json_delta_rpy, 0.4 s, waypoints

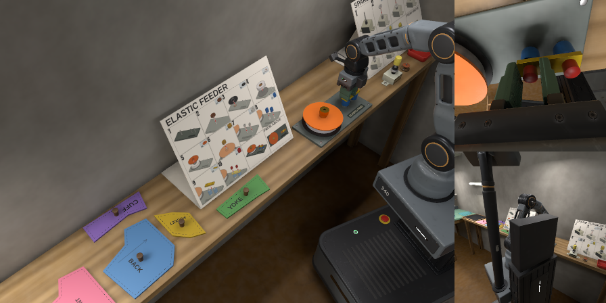R 114 -392 873, 0 1 -100, -95 -32 0, 26. Base. Camera 994 497 1906, -28 -60 -75, -91 42 0

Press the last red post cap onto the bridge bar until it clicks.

{"arm": {"position": {"x": 0.0, "y": -0.2, "z": 30.0}, "grip": 0.70}, "base": {"forward": -0.1, "left": 0.0, "turn_left": 0.0}}
